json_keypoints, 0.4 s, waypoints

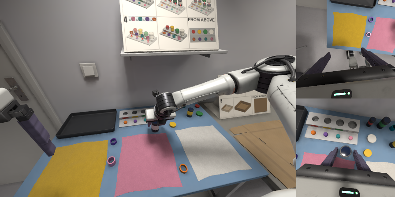R 526 -257 55, 48 -13 -87, -26 -96 0, 64. L 398 189 240, 0 0 -100, 0 -100 0, 128. Base. Head -25 32. Camera 151 -38 490, 77 -36 -53, -42 -91 0
{"right": {"points": [468.9, -241.5, 159.6, 537.4, -217.0, 55.3, 515.3, -298.0, 55.5]}, "left": {"points": [398.2, 189.0, 360.2, 398.4, 114.9, 240.3, 398.1, 262.9, 240.2]}, "base": [0.0, 0.0, 0.000], "head": [-0.434, 0.558]}

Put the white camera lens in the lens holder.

{"right": {"points": [469.5, -241.9, 153.5, 537.7, -218.7, 49.3, 516.3, -296.8, 49.4]}, "left": {"points": [398.2, 189.1, 360.2, 398.4, 115.0, 240.2, 398.1, 263.0, 240.1]}, "base": [-0.1, 0.0, 0.000], "head": [-0.432, 0.561]}
